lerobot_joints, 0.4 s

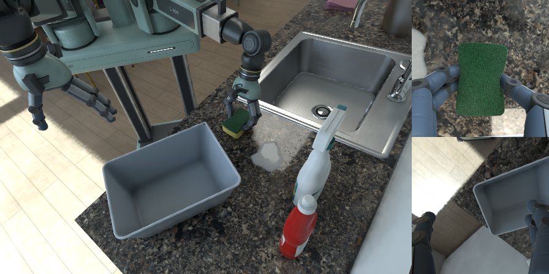R joints -17 110 241 0 -110 -73, 644 16 295, 0 0 -100, 0 100 0, 126, tips 0 -75 146, 12 74 147, -12 74 147. L joints 36 85 56 20 -84 2, 488 381 40, 21 -27 -94, -77 -63 0, 46, tips 0 32 145, 12 -31 146, -12 -31 146. Torso joints 715. Camera 1052 296 639, -66 -4 -75, 10 99 -13
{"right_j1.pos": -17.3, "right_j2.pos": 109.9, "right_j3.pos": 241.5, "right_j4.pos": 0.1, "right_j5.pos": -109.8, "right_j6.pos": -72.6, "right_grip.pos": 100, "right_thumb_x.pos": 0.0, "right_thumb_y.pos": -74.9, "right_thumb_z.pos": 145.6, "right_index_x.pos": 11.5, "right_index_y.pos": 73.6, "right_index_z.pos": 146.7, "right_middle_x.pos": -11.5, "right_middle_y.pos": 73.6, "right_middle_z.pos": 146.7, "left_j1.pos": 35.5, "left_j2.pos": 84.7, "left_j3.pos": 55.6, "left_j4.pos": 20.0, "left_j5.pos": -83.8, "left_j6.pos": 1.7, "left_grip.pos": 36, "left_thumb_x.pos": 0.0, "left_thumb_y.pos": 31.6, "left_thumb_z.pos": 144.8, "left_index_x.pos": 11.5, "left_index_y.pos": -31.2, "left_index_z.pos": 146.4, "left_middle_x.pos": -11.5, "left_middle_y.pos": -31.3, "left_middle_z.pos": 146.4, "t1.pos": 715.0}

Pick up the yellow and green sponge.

{"right_j1.pos": -17.3, "right_j2.pos": 109.9, "right_j3.pos": 241.5, "right_j4.pos": 0.1, "right_j5.pos": -109.8, "right_j6.pos": -72.6, "right_grip.pos": 100, "right_thumb_x.pos": 0.0, "right_thumb_y.pos": -74.9, "right_thumb_z.pos": 145.6, "right_index_x.pos": 11.5, "right_index_y.pos": 73.6, "right_index_z.pos": 146.8, "right_middle_x.pos": -11.5, "right_middle_y.pos": 73.6, "right_middle_z.pos": 146.8, "left_j1.pos": 31.7, "left_j2.pos": 86.2, "left_j3.pos": 110.4, "left_j4.pos": 17.8, "left_j5.pos": -76.6, "left_j6.pos": 27.6, "left_grip.pos": 22, "left_thumb_x.pos": 0.0, "left_thumb_y.pos": 23.7, "left_thumb_z.pos": 143.8, "left_index_x.pos": 11.5, "left_index_y.pos": -24.3, "left_index_z.pos": 145.3, "left_middle_x.pos": -11.5, "left_middle_y.pos": -25.0, "left_middle_z.pos": 145.5, "t1.pos": 715.0}
